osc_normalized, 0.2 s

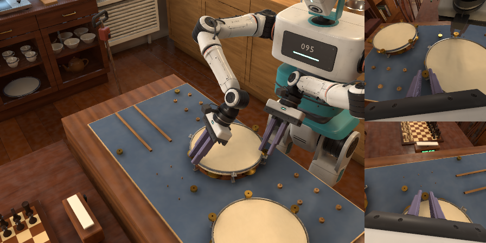R 604 -109 80, 49 -28 -83, -50 -87 0, 24. L 410 48 85, 67 4 -74, 7 -100 0, 22. Base. Camera 1224 536 953, -52 -58 -62, -72 69 -5

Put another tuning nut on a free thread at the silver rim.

[0.000, 0.000, 0.000, 0.000, 0.000, 0.000, 0.79, 0.009, -0.002, -0.015, 0.000, 0.000, 0.000, 0.78, 0.000, 0.000, 0.000]
